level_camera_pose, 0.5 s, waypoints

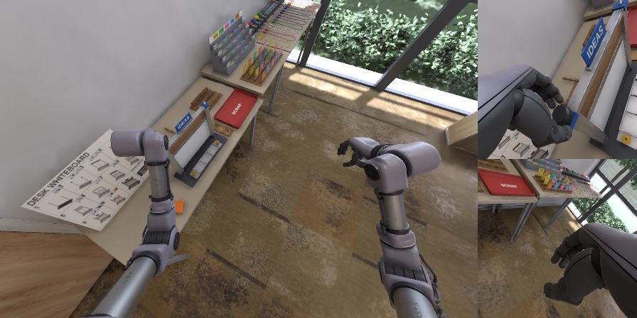R 399 538 278, 0 100 0, 0 0 100, 33, tips 15 23 124, 23 70 125, 5 71 125, -11 40 66, -27 37 59. L -328 566 341, 1 100 1, 40 0 -92, 38, tips 15 -20 124, 23 -73 125, 5 -73 125, -11 -41 60, -27 -38 56. Base. Head 0 63. Camera 885, 0 89 45, 100 0 0
R600634319500600500500500600033t500500500i500500500m500500500r500500500l500500500 L418642335501600501540500408038t500500500i500500500m500500500r500500500l500500500 B500500500 E500500

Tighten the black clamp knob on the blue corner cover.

R600635319500600500500500600033t500498500i500501500l500501500 L418642336500600500596500473014t501488498i500505500m500507499r500501505l500500503 B501501500
